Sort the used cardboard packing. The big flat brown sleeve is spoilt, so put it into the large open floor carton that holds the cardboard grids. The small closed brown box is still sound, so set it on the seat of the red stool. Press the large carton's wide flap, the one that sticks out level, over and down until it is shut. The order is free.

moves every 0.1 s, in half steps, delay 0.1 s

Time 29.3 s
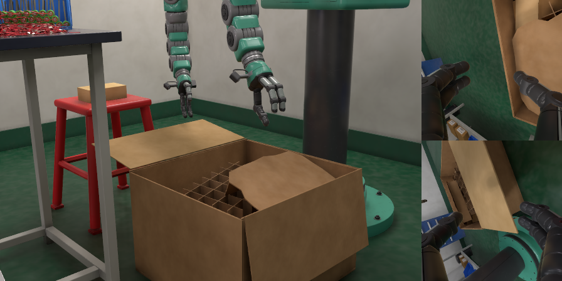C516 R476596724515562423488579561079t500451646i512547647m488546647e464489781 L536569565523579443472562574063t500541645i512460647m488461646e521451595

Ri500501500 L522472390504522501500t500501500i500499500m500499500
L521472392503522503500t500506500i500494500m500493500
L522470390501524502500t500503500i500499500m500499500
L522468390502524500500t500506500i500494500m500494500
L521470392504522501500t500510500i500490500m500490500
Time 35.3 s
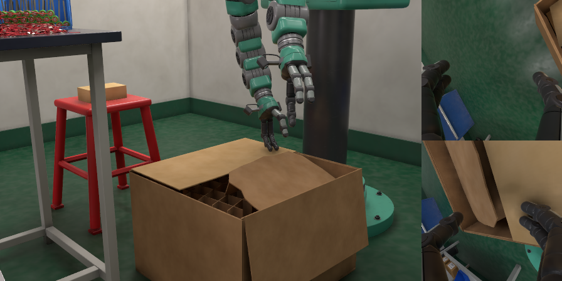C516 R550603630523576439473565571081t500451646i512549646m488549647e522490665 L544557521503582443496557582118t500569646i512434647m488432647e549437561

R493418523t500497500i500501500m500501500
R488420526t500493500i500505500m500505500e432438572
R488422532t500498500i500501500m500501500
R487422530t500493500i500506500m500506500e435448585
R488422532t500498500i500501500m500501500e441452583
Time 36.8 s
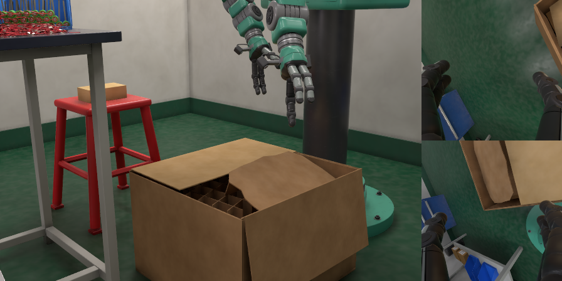C516 R544558646523576439473565571126t500426646i512574646m488574646e492454703 L544557522503582443496557582118t500569646i512434647m488432647e549437561

hold
hold
hold
hold
hold
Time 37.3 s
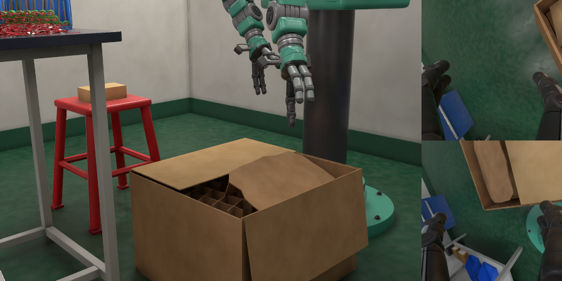C516 R544558646524576439473566570126t500425646i512574647m488574646e492454703 L544557522503582443496557582118t500569646i512434647m488432647e549437561

hold
hold
hold
hold
hold
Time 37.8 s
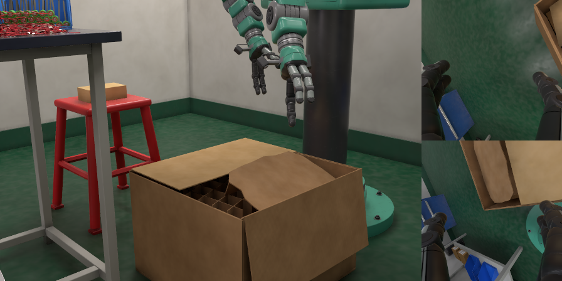C516 R544558646524576439473566571126t500425646i512574647m488574646e492454703 L544557522503582443496557582118t500569646i512434647m488432647e549437561

done
